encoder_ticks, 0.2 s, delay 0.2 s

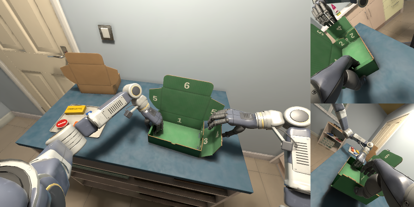R joints 47 41 -38 83 93 -99 -65, 466 -167 1000, 3 47 -88, 10 88 47, 49, tips 17 15 125, 21 79 125, 4 79 125, -12 79 122, -28 82 109. L joints 34 56 -68 70 84 -87 -65, 486 112 880, -9 7 -99, 10 99 6, 4, tips 16 -41 121, 20 -59 125, 4 -61 124, -12 -61 120, -27 -61 109. Torso joints 601. Base. Head 12 45. Camera 110 16 1465, 69 15 -71, 21 -98 0
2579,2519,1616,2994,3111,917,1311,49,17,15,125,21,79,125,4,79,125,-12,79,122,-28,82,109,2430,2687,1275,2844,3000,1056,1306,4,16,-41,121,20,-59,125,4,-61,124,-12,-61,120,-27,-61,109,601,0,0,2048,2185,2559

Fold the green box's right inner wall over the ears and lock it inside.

2688,2646,1517,2826,3253,816,1224,49,16,15,125,21,78,125,4,79,125,-12,79,122,-28,82,109,2429,2681,1268,2835,2992,1061,1300,0,19,-62,112,20,-44,119,4,-59,122,-12,-61,120,-27,-61,109,599,0,0,2048,2186,2558
